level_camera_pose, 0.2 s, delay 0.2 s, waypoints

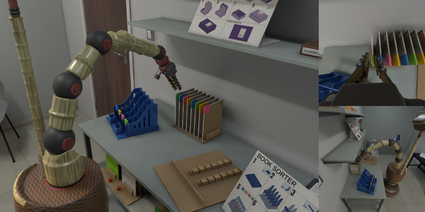R 104 643 1587, 41 85 33, 63 0 -78, 17. Base. Camera 917, 0 44 90, 100 1 0
R526661647541585533563500422017 B500500500

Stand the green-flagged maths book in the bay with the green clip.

R526664646542585533563500422017
